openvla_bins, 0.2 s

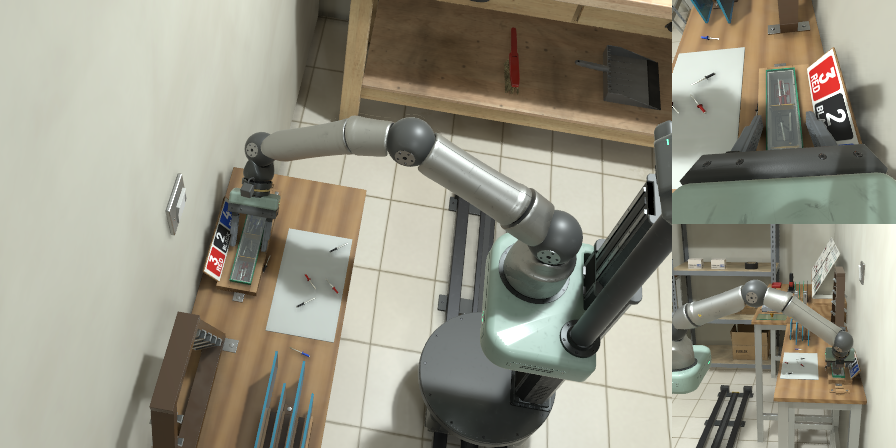R -202 45 1855, -16 96 25, -99 -17 3, 62. Camera 1659, 6 -51 -86

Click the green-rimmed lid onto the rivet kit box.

130 122 117 128 128 129 144
